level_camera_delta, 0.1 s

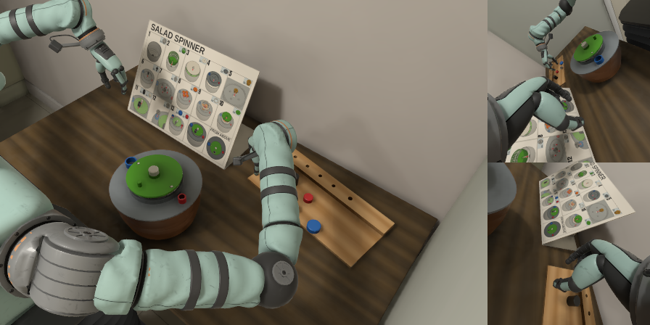R 50 753 688, 0 100 0, -18 0 98, 23, tips 13 15 105, 13 64 106, 5 37 63. L -315 651 854, 0 100 0, -88 0 48, 24, tips 13 -14 104, 13 -64 105, 6 -36 62. Base. Camera 878, 2 74 68, 100 -3 0

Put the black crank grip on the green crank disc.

R538514511501518499500t500500500i500500500m500500500 L500500500500500500501t500501500i500499500m500500500 B500500500
